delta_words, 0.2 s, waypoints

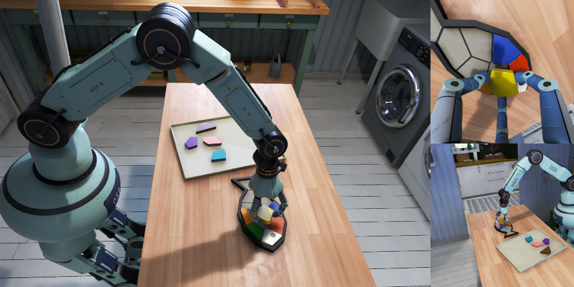R 170 744 496, 7 98 -19, 33 -20 -92, 47, tips 0 -32 146, 28 16 146, -27 15 146. Base. Camera 1604, 2 69 73, 100 -3 0

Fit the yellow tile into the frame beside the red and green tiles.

R left 1 down 5 away 1 ccw 1 close 15t500508498i489493496m511494496 B500499500
